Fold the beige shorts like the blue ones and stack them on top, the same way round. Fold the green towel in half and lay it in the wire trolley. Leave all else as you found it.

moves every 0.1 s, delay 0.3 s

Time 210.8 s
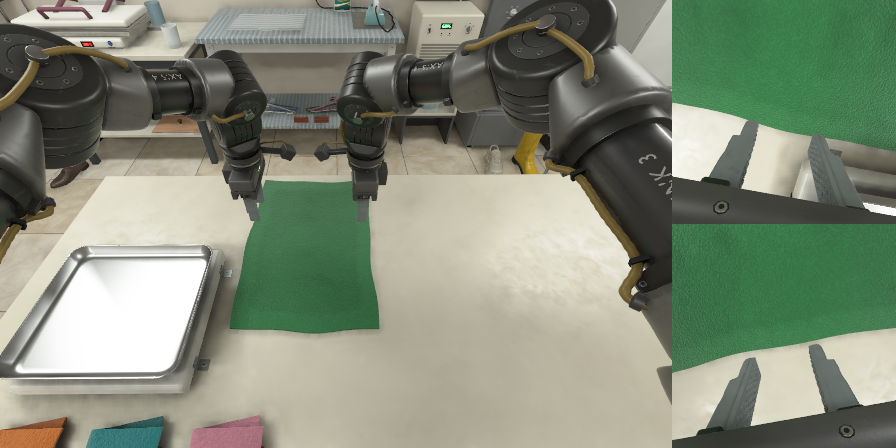C548 R511629374500600500500500600045e551534333 L453629375500600500500500400047e426537322 E495548

R497525498 L497525498
R498525498 L498525499
R499525499 L499525499
R499523500 L499523500
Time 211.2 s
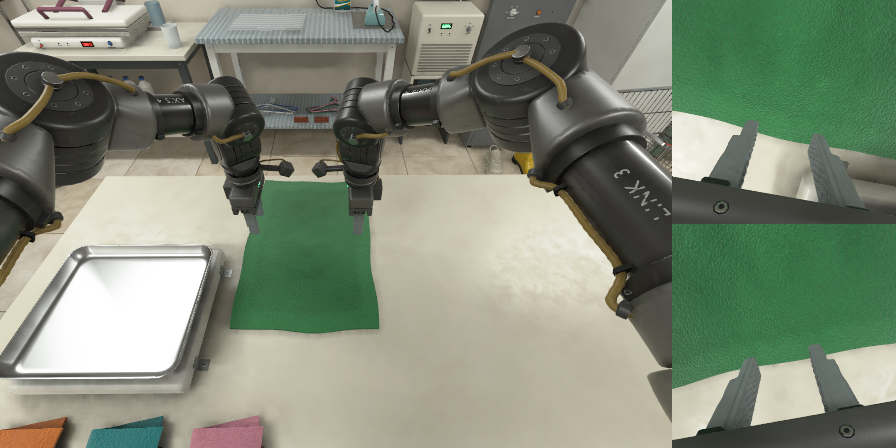C548 R509639373500600500501500600045e550540334 L451638374500600500500500400047e425543323 E495548

R499518499 L500518500
R500512500500500500500 L500512499
R500506500 L500506499
hold
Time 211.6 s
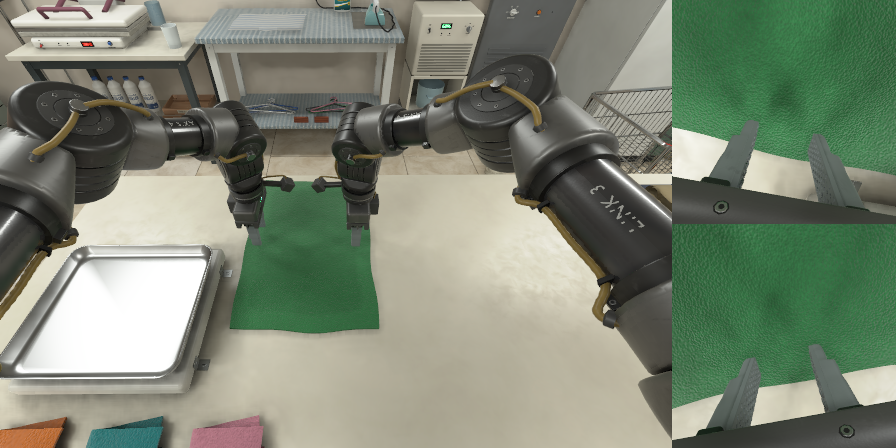C548 R508648373500600500501500600045e548548334 L451648373500600500500500400047e425550323 E495548

L500500500
hold
hold
hold
hold
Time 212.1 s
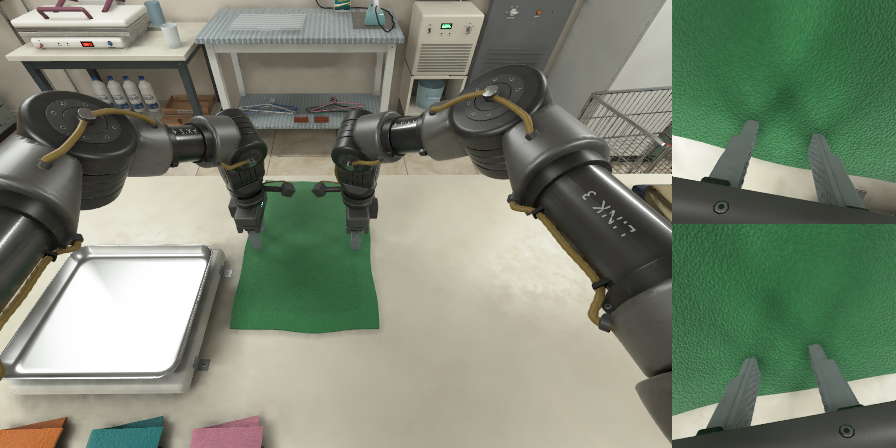C548 R508651373500600500501500600045e547550334 L451651373500600500500500400047e426553323 E495548

R501501500 L500501500
R501503500 L501503500500501499500
R501504500 L501504500
R500504500 L500504500
R500503500 L499503500
R500502499 L500502500500500500497
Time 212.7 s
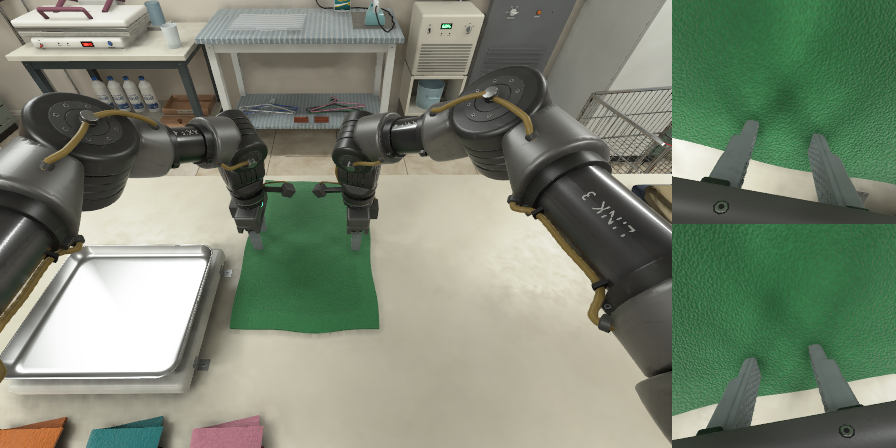C548 R509652373500600500501500600045e547551334 L451652373500600500499500400047e426553323 E495548

R500503499 L500503500500500500509
L500504500
R500500500 L500500500
hold
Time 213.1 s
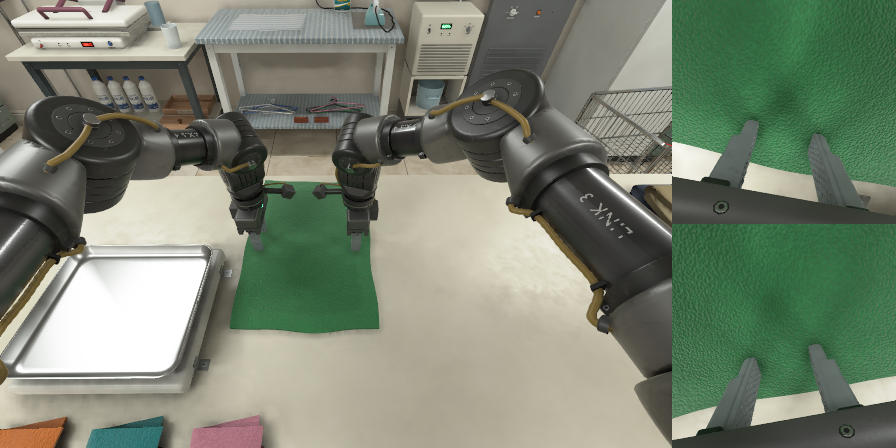C548 R509652373500600500501500600045e547552334 L451652374501600500499500400045e426554324 E495548

hold
hold
hold
hold
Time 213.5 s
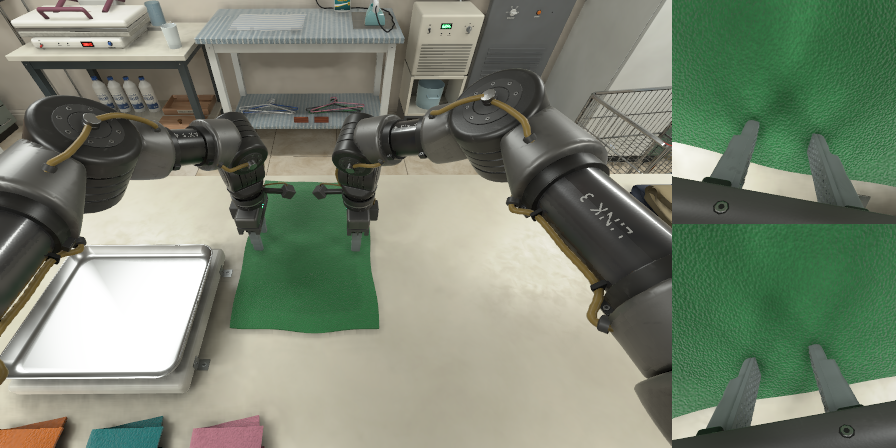C548 R509652373500600500501500600045e547551334 L451652373501600500499500400046e426554323 E495548

hold
R500502500 L500502500
hold
R500502500 L500502500
R500503500499500500495 L500503500500500500495
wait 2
R500503500
R500504500500500500495 L500504500499500500495
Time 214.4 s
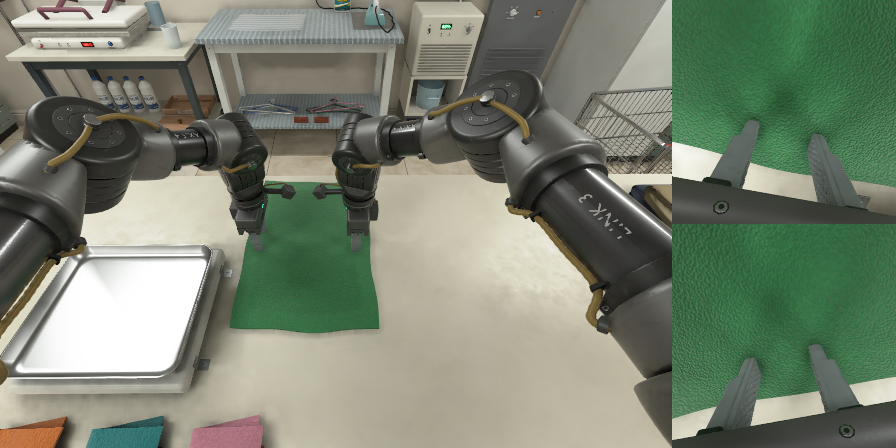C548 R509653373500600500501500600041e546552335 L451653374501600500499500400041e426554324 E495548

hold
R500503500500500500494 L499503501500500500494
hold
R500503501500500500494 L500504501500500500494
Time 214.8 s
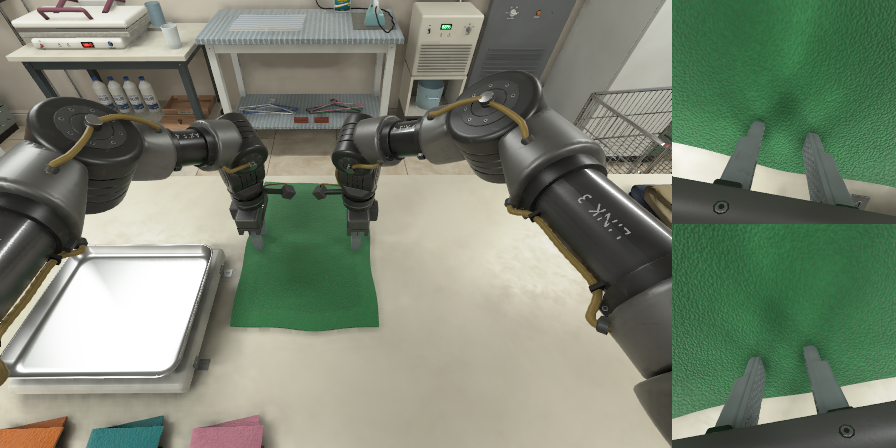C548 R509653374500600500501500600036e546552335 L451653374501600500499500400036e426554324 E495548

hold
R500504501500500500494 L500504500500500500494
hold
R500503501500500500494 L500503500500500500493
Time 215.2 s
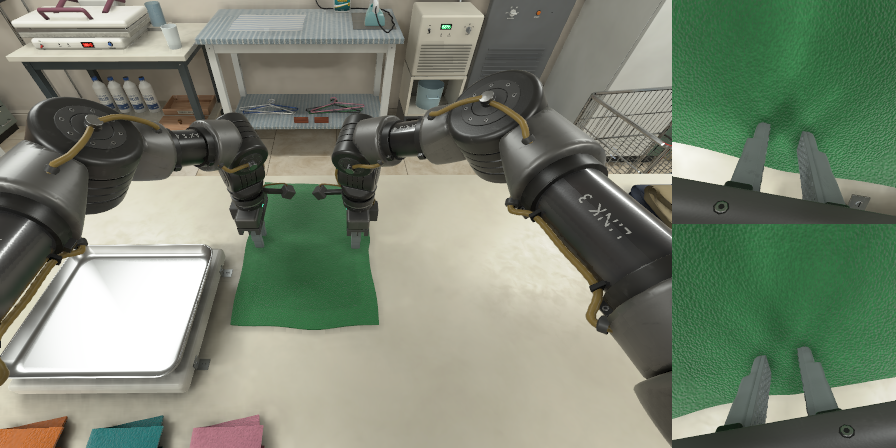C548 R509653373500600500501500600026e547552335 L451653374501600500499500400027e426555324 E495548

hold
R500503501500500500494 L499504501499500500495
hold
R500504501499500500496 L500503501500500500495
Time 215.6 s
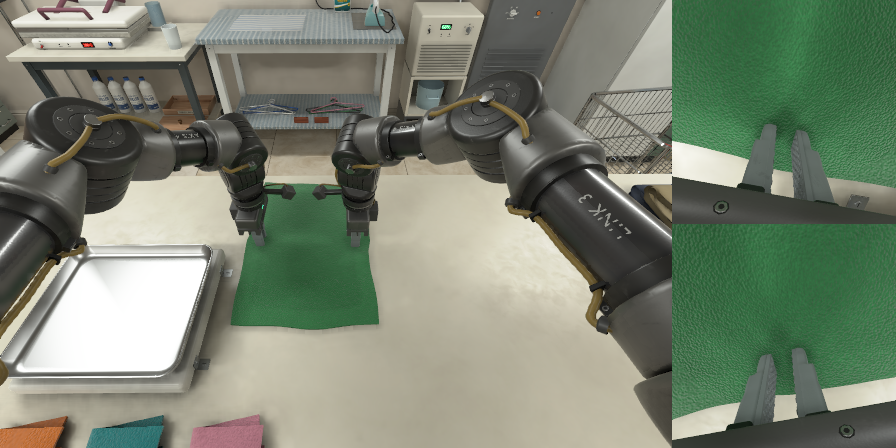C548 R509653373500600500501500600017e547552335 L451653374500600500499500400016e426554324 E495548

hold
R500503501
L500504500
hold
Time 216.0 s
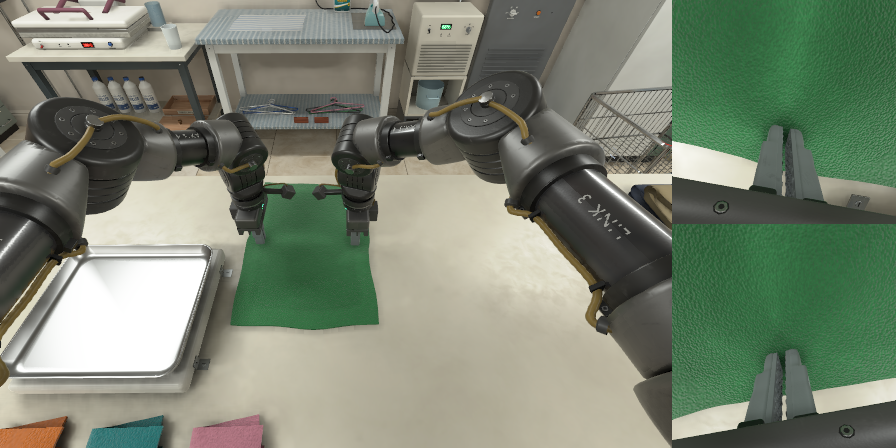C548 R508653373500600500501500600006e546552335 L451653374500600500499500400005e426555324 E495548

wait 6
R500504501
hold
R500503501
hold
hold
hold
hold
hold
R500504501
hold
R500503501
hold
hold
hold
R500504501
hold
R500503501
hold
hold
hold
R500504501
hold
R500503501
hold
hold
R500504501
hold
R500503501
hold
hold
R500504501
hold
R500503501
hold
hold
R500504501
hold
hold
R500503501
hold
hold
R500504501500500500495
hold
hold
hold
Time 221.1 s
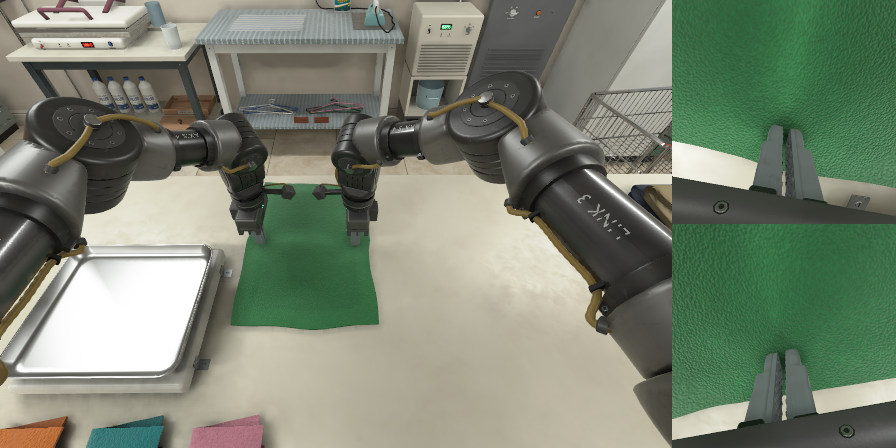C548 R509653373500600500501500600006e546552335 L451653374500600500499500400005e426554324 E495548

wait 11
R500501501 L500501501
R500498501 L500498501
R500494501e503498501 L500494500499500500495
R500490500e505498500 L500490500
R501488500e505497501 L500488500
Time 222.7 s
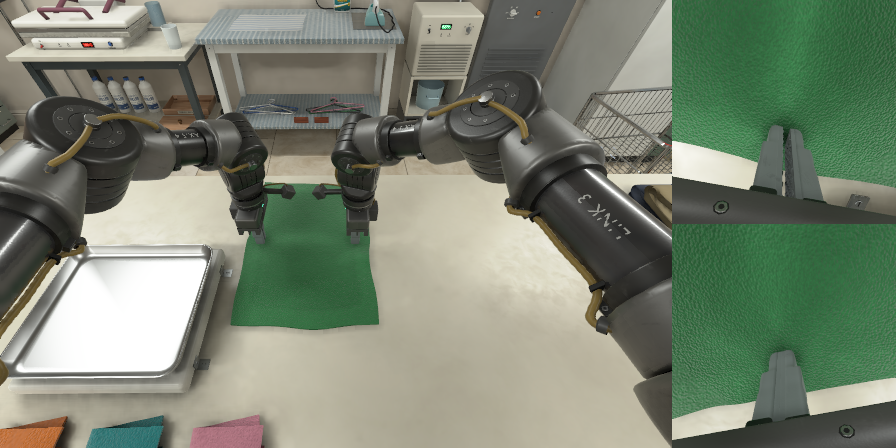C548 R509652373500600500501500600000e546552334 L451652374501600500499500400004e426554324 E495548

R501487499 L500487499
R500491500 L500491500
R500496500
hold
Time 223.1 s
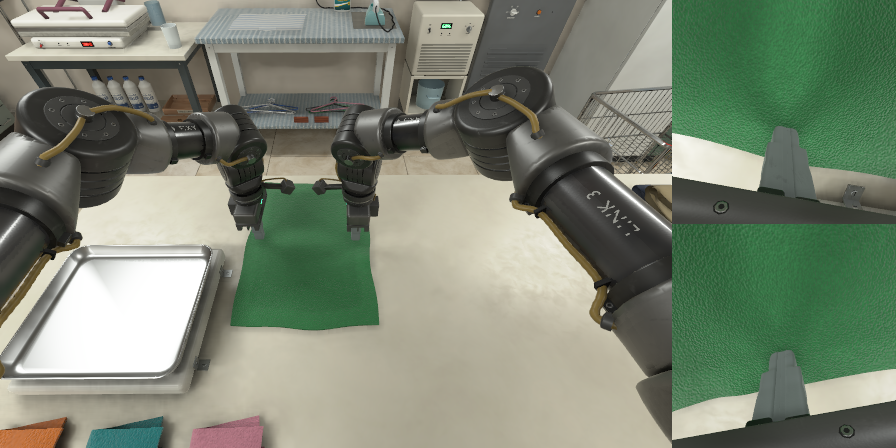C548 R509648373500600500501500600000e548550334 L451648373500600499499499400000e425551323 E495548

R500500500500500500525 L500500500500500500525
R500500500
R500500500500500500540 L501499499500500500540
R500500500500500500540 L501500499500499501536
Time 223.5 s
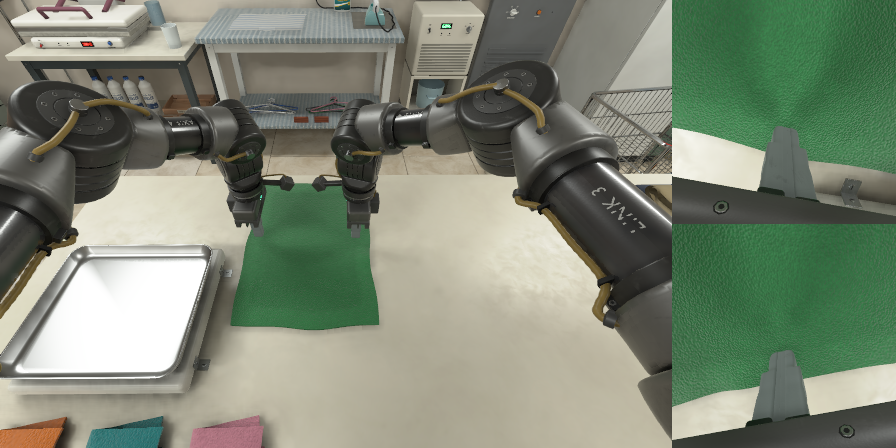C548 R509647373500600500501500600000e548549334 L451647373500600499499499400000e425550323 E495548

R500501500500500500540 L501501500500499501540
R500501500500500500540 L500502500500500500532
R500501500500500500540 L500502500500500500540
R500502500500500500536 L500502500500500500528
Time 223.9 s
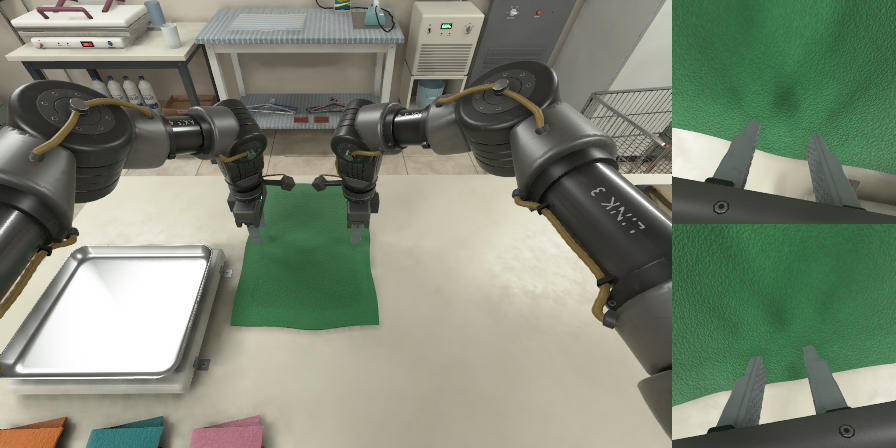C548 R509647373500600500501500600049e548549334 L451647373500600500500500400058e426550323 E495548

R500503500 L500502500
R500504500 L500504499
R500505499 L500505499
R500506499 L500506500
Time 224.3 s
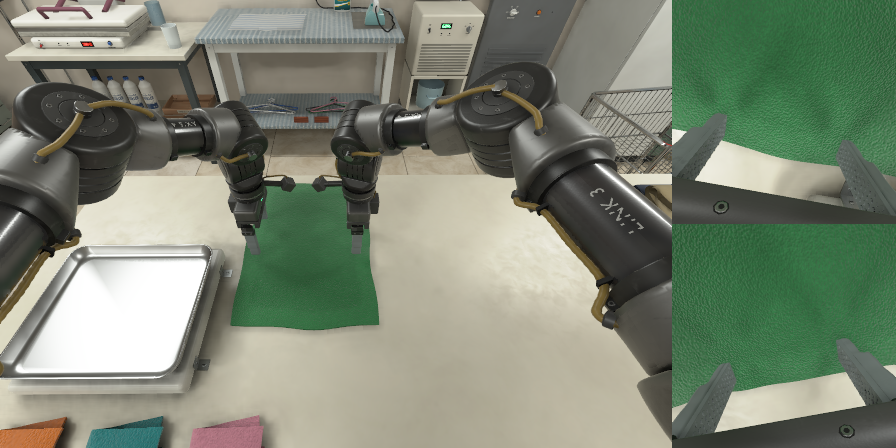C548 R509648373500600500501500600100e548550334 L451648374500600499500499400100e426551323 E495548

R500507500 L500506500
R500505500 L500505500
hold
hold
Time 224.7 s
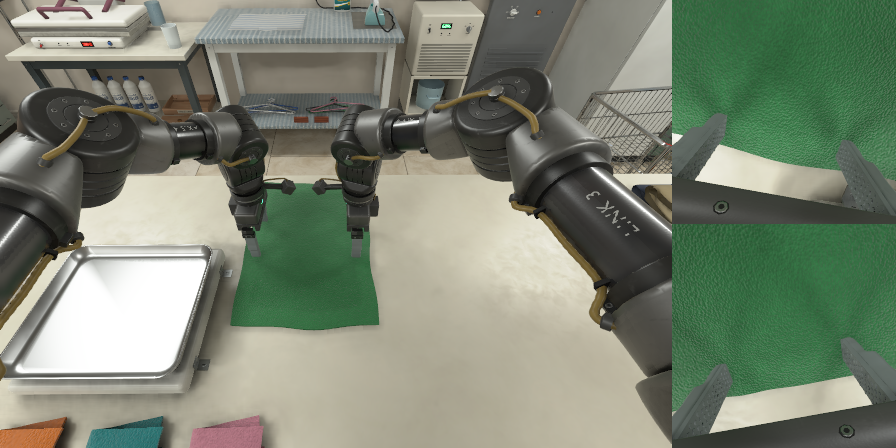C548 R509650373500600499501501600100e548551334 L451650373500600499500499400100e426552323 E495548

hold
R500500500501500500500 L500501499501500500500
R499502500 L500502499
R499504500 L500503500
R500504500500499500500 L500504500
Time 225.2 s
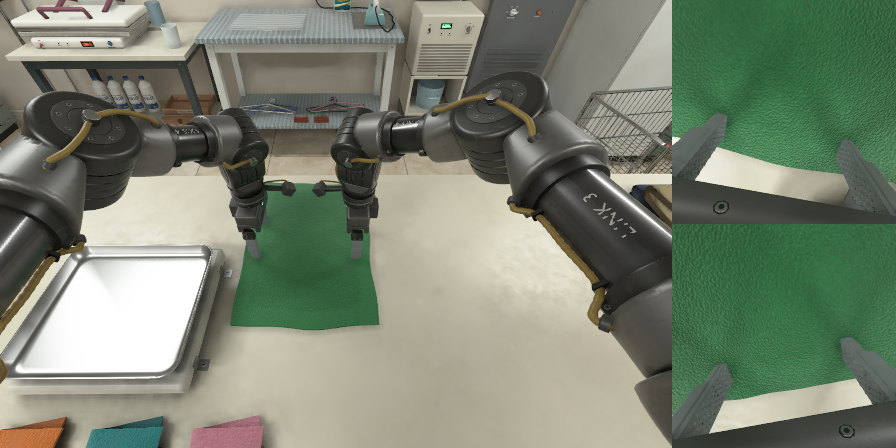C548 R509651373500600500501500600100e548552334 L451651373500600500500500400100e426553323 E495548

R500503500 L500504500
R500503500 L501503499
R500503500 L501502499
R500503500 L500503499
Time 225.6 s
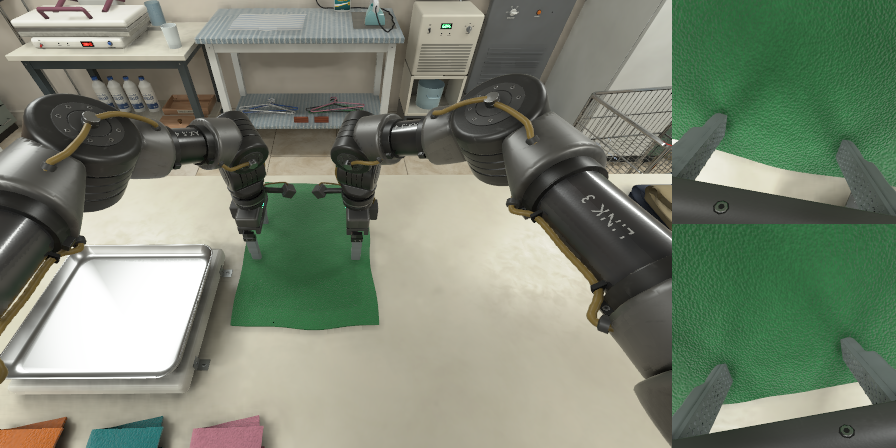C548 R508652373500600500500500600100e547553334 L451652373500600500500500400100e426554323 E495548

R500504500 L500504500
R500504500 L500505500
R500500500 L500500500
hold
